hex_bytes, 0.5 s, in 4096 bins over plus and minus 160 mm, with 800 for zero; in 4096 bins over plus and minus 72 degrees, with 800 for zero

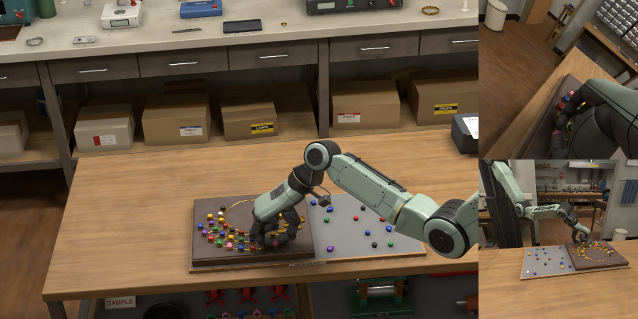R 1 1171 1375, 0 100 0, -100 0 -7, 3, tips 22 40 129, 25 70 131, 8 54 76, -13 52 68. Camera 1216, -4 56 83, 100 7 0

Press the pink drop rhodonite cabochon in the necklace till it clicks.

7FC7FD7BD800800800F9E7FF8108007F97FF7FF8007F58A48017DA878
